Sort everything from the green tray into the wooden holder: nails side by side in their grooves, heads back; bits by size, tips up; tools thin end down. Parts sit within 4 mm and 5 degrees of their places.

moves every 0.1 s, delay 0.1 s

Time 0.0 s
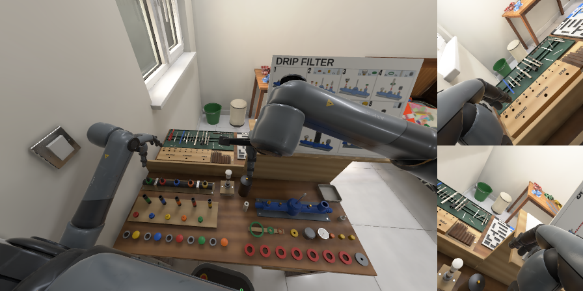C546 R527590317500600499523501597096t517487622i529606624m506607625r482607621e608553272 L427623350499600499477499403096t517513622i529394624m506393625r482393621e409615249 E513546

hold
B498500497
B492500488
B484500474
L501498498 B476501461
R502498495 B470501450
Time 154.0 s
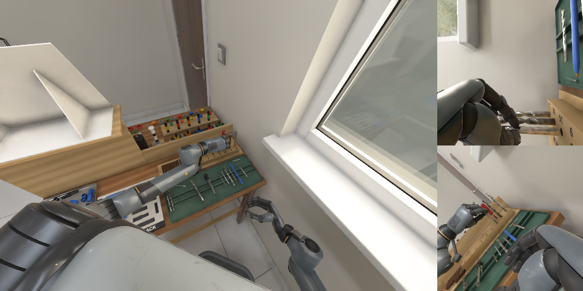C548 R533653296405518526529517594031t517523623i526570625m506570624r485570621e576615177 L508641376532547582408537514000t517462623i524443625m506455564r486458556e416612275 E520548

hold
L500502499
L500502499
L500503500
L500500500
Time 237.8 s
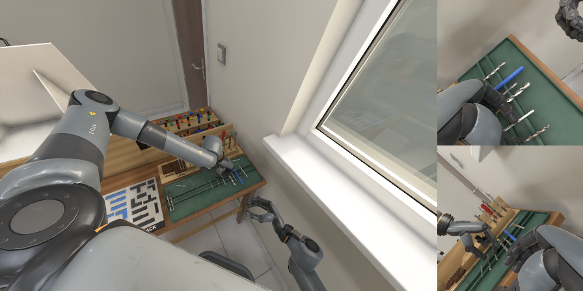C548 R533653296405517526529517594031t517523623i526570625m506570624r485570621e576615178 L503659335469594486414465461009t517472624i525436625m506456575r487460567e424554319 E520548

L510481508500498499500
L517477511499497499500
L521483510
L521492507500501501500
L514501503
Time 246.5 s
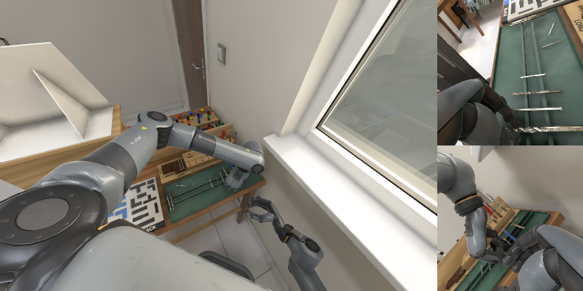C548 R533653296405518526529517594031t517523623i526570625m506570624r485570621e576615177 L516662329504596528559476577000t516463623i524445624m506456573r487460565e455571322 E520548

Li499510496m500500497r500500497
L500499500m500500497r500500497
L498496500499499500500t503489496m500500497r500500497
L496492500499497499500
L494488503497490496500m500500497r500500497
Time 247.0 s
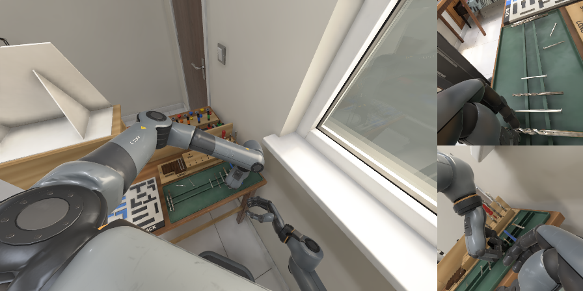C548 R533653296405517526529517594031t517523623i526570625m506570624r485570621e576615177 L516661329504596527558476578000t516462623i524445624m506456569r487460561e455571322 E520548

L492485505495482494500
L490483509494476491500t503490497m500500497r500499498
L489482511493473487500
L489481513494472484500
L489482513495473483500m500499498r500499499
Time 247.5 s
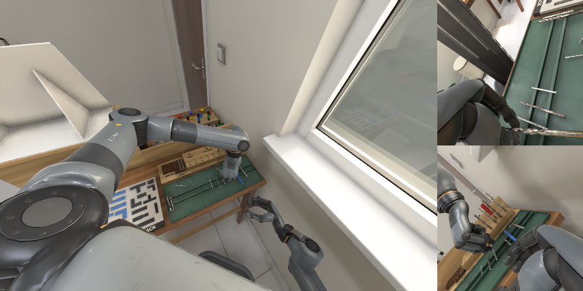C548 R533653296405517526529517594031t517523623i526570625m506570624r485570621e576615177 L512653332509597521524478594000t516462623i524445624m506456565r487459558e440568322 E520548

L489482513497474482500
L489483513498475481500e455490482
L490484513499476480500e457490479
L490485513500476479500e460490477
L490486512501477479500e463492475
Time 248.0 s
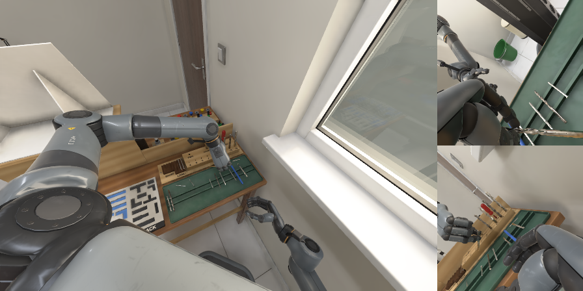C548 R533653296405517526529517594031t517523623i526570625m506570624r485570621e576615177 L507643341533590527464486592000t516462623i524445624m506455563r487458557e415564313 E520548

L491486512502478479500e468492475
L492488512503478479500e472494475
L492489513504478480500
L492491512504478480500
L493492512505477480500
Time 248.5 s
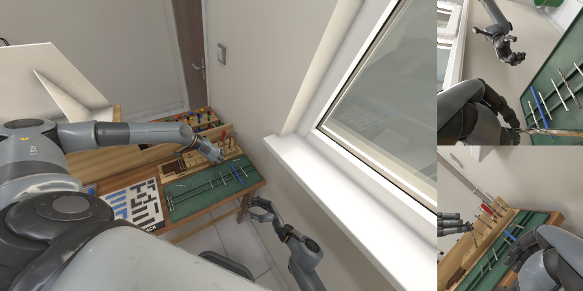C548 R533653296405518526529517594031t517523623i526570625m506570624r485570621e576615178 L502635348549572550427503568000t516462623i524445624m506455563r487458557e398560300 E520548

L494494512506477481500
L494495513507477483500
L495496513508476484500
L495497513508475485500t504489496r500499499
L494499514509474486500
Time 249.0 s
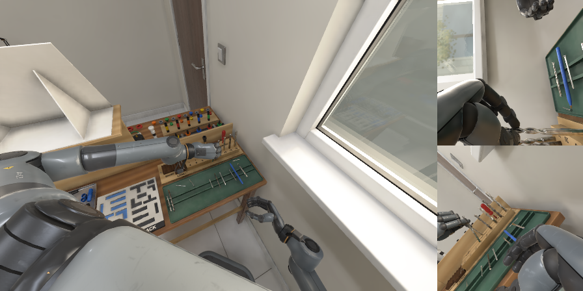C548 R533653296405518526529517594031t517523623i526570625m506570624r485570621e576615177 L499632356542551575409523536000t516462623i524445624m506455563r487458557e391571286 E520548

L495500515510473487500e511556466
L496501514510473490500e518555469
L497502514509474493500
L499502512509478495500
L500502510507483497500
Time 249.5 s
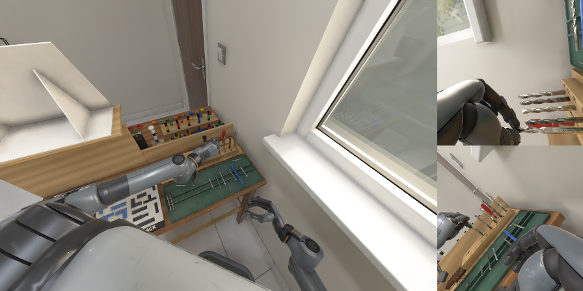C548 R533653296405518526529517594031t517523623i526570625m506570624r485570621e577615178 L494631365504529596409540491000t516462623i524445624m506455563r486457556e397597270 E520548

L500502507504490498500
L500501505502496499500
hold
hold
L501500500
